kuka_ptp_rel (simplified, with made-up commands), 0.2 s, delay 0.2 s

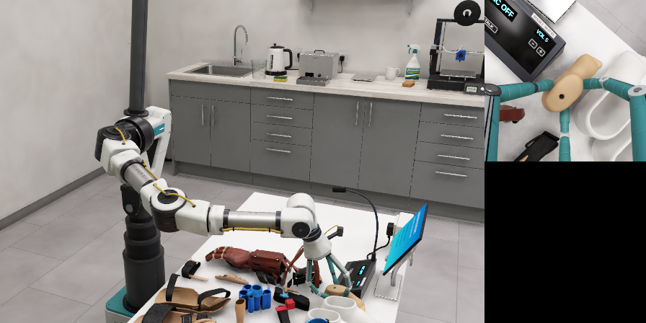R joints 81 34 -70 54 -103 67 -85, 820 -203 59, 36 18 -91, 22 -97 -10, 43, tips 0 -25 198, 25 17 198, -25 13 198. Torso joints 259. Base. Camera 1062 -1465 930, -37 86 -35, 92 40 0

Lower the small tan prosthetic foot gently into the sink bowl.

PTP_REL {A1 2.76, A2 2.47, A3 0.63, A4 4.63, A5 0.55, A6 3.55, A7 2.95}
GRIP(28.4)
